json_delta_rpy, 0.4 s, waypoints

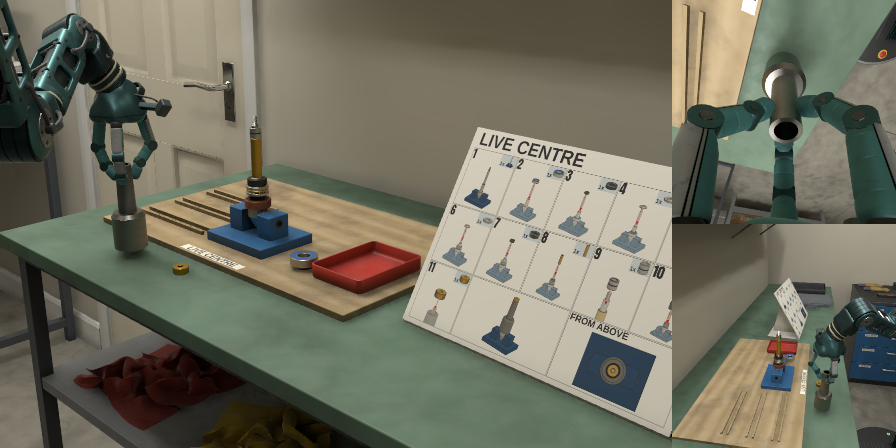R 477 196 148, 0 0 -100, -95 31 0, 20, tips 0 -18 151, 17 10 152, -16 9 151. Camera -484 -966 552, 76 56 -32, 59 -80 -1

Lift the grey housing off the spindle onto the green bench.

{"arm": {"position": {"x": -1.0, "y": -0.5, "z": -7.1}, "grip": 0.25, "thumb": {"thumb_x": 0.0, "thumb_y": 35.0, "thumb_z": -24.0}, "index": {"index_x": -46.0, "index_y": -22.0, "index_z": -44.0}, "middle": {"middle_x": 44.0, "middle_y": -22.0, "middle_z": -42.0}}}
